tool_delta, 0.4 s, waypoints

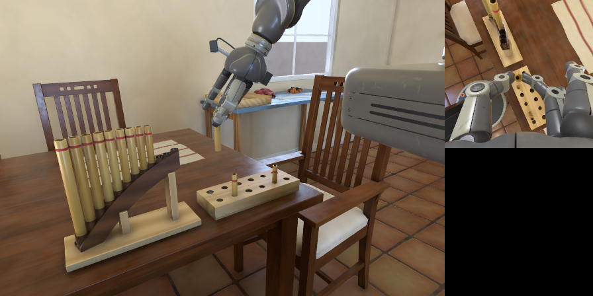R -14 139 661, -52 86 -4, -7 0 100, 10, tips 0 -19 175, 30 98 175, 0 14 178, -30 98 175. Camera 402, -1 32 95, 100 3 0

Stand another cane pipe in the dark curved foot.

R607463514507501487490t500513495i500500500m500480491r500500500
